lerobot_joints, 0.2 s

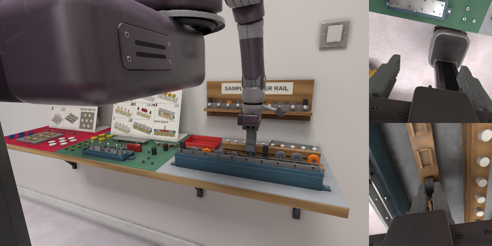R joints 7 68 18 69 0 24 -97, 509 -243 67, 0 0 -100, 100 0 0, 12. L joints 13 7 25 124 0 25 -14, 331 253 310, 0 0 -100, 0 -100 0, 94. Torso joints 866. Base. Camera -197 -317 326, 88 40 -24, 41 -91 -4
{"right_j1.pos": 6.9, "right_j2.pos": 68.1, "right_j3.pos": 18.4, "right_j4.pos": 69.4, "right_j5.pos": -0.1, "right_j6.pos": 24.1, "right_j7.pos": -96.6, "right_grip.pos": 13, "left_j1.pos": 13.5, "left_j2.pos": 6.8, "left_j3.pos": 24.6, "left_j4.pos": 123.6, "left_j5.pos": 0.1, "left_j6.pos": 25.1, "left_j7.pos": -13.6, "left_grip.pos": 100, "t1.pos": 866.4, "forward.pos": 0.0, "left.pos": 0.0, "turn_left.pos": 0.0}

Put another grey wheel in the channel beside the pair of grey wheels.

{"right_j1.pos": 6.9, "right_j2.pos": 66.6, "right_j3.pos": 18.6, "right_j4.pos": 70.5, "right_j5.pos": -0.1, "right_j6.pos": 24.3, "right_j7.pos": -96.5, "right_grip.pos": 0, "left_j1.pos": 13.5, "left_j2.pos": 6.8, "left_j3.pos": 24.6, "left_j4.pos": 123.6, "left_j5.pos": 0.1, "left_j6.pos": 25.0, "left_j7.pos": -13.6, "left_grip.pos": 100, "t1.pos": 866.5, "forward.pos": 0.0, "left.pos": 0.1, "turn_left.pos": 0.0}
